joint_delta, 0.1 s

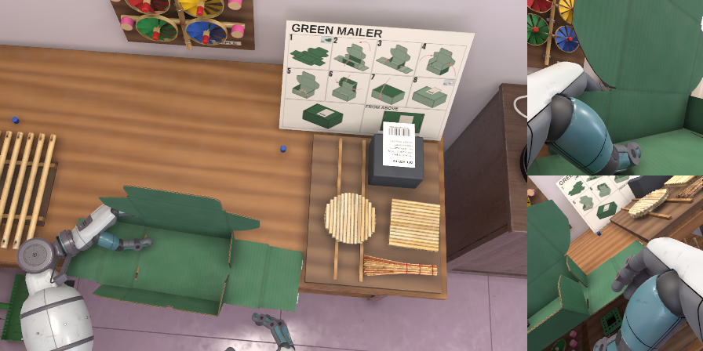R joints 21 31 -51 133 -37 -60 132, 502 32 856, 56 72 -42, 78 -63 -4, 72, tips 22 12 153, 30 104 154, 6 104 154. L joints 45 17 16 73 90 -82 -37, 750 283 840, 0 -84 -54, -81 31 -49, 40, tips 38 -32 151, 30 -92 154, 6 -93 154. Torso joints 468. Base. Camera 461 -13 2100, 32 1 -95, 2 -100 0

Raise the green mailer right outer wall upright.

R453474511457423534545499t500500500i500500500m500500500 L500493501482504500477513t483513502i500501501m500501500 T499 B500500500
